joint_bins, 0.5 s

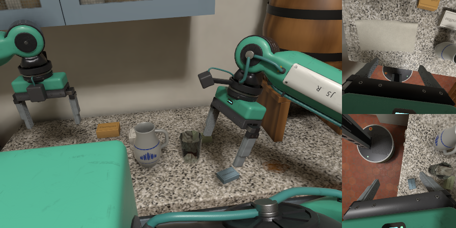R joints 55 71 -42 121 -76 98 -60, 448 -328 174, -7 31 -95, 95 31 3, 110. L joints 94 27 -83 96 94 -98 70, 585 77 201, 0 0 -100, 0 -100 0, 110. Torso joints 649. Camera 3 -183 527, 86 -6 -50, -10 -99 -5

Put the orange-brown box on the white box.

148 115 108 128 124 132 146 255 128 128 128 128 128 128 128 255 128
